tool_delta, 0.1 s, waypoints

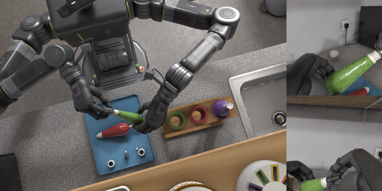R -120 727 82, 65 68 -34, 1 -46 -89, 6, tips 16 37 124, 24 58 125, 6 58 125, -10 43 56, -22 42 51. L -31 809 54, -62 77 -14, 6 22 97, 30, tips 10 -26 123, 19 -73 125, 3 -71 126, -12 -67 122, -28 -69 109. Base. Camera 1913, -1 99 17, 100 1 0

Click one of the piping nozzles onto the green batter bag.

R500498514502501500494t502517493i498491497m500491497r500500500l501500500 L511500498500500501486t509466486i501521494m501513496r500500500l500500500 B501500500
